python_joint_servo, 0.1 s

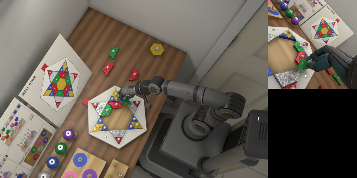R joints 7 -12 11 129 26 26 -28, 438 73 79, 5 6 -100, 97 24 6, 3, tips 13 33 104, 21 50 105, 5 46 105. Torso joints 383. Base. Camera 324 559 1461, 7 -37 -93, -90 -43 11
arm.servo_j([0.121, -0.218, 0.187, 2.247, 0.447, 0.449, -0.493])
arm.gripper.move(0.003)
arm.move_thumb(0.013, 0.033, 0.104)
arm.move_index(0.021, 0.050, 0.105)
arm.move_middle(0.005, 0.046, 0.105)
torso.move(0.383)
base.move(0.000, 0.000, 0.000)

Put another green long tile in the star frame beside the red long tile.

arm.servo_j([0.050, -0.296, 0.187, 2.336, 0.519, 0.444, -0.554])
arm.gripper.move(0.000)
arm.move_thumb(0.014, 0.042, 0.100)
arm.move_index(0.019, 0.043, 0.103)
arm.move_middle(0.005, 0.044, 0.104)
